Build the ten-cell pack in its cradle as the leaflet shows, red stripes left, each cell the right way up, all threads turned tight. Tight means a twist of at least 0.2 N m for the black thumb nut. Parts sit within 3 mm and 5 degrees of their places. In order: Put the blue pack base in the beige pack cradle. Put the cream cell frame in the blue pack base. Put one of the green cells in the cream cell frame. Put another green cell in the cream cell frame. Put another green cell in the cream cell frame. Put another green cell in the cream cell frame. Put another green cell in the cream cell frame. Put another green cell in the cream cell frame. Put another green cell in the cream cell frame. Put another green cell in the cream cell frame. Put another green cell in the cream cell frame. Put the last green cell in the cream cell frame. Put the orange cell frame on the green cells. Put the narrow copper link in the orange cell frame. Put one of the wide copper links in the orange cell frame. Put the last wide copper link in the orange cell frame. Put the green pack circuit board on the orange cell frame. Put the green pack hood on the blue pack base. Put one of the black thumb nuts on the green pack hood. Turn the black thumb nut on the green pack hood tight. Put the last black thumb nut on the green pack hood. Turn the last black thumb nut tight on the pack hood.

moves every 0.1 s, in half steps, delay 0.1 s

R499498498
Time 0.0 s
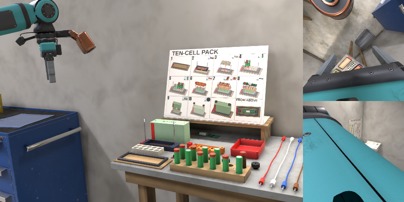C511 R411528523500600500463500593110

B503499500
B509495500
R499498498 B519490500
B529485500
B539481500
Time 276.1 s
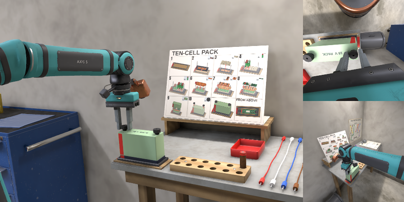C511 R472575519500600500402500521031

R497498499501358502500
R499498498501358502500
R499498498500358500500
R499498498500358500500
R499498498500358500500
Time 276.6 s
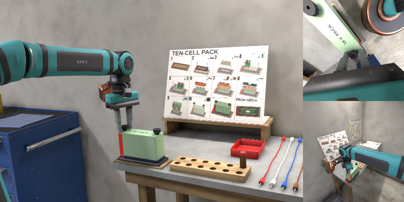C511 R472575519500600500428500431031

R499498498500356500500
R499498498500356500500
R497498499500360500500
R497498499498378501500
R497498499498402501500
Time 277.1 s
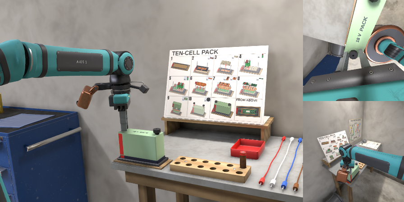C511 R472575519500600500507500400031

R499498498498438501500
R499498498500468500500
hold
hold
hold
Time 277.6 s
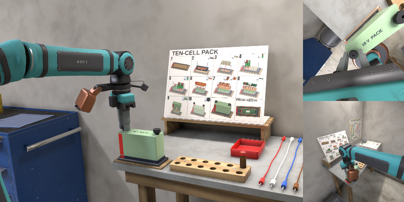C511 R472575519500600500549500413031

R497498499500500500469
hold
hold
hold
R499498498500508500500
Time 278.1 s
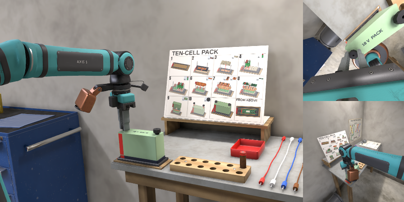C511 R472575519500600500549500413024

R499498498500546500500
R499498498500590500500
R497498499500626500500
R497498499500642500500
R497498499500648500500
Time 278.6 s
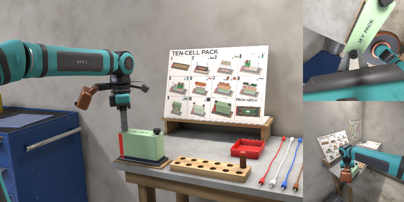C511 R472575519500600500505500400024

R499498498500650500500
R499498498500650500500
R499498498500650500500
R499498498500650500500
R497498499500652500500
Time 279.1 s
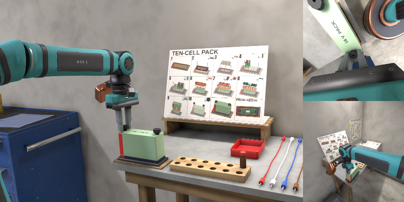C511 R472575519500600500418500443024

R497498499500652500500
R497498499500652500500
R497498499500650500500
R497498499500650500500
R497498499500650500500
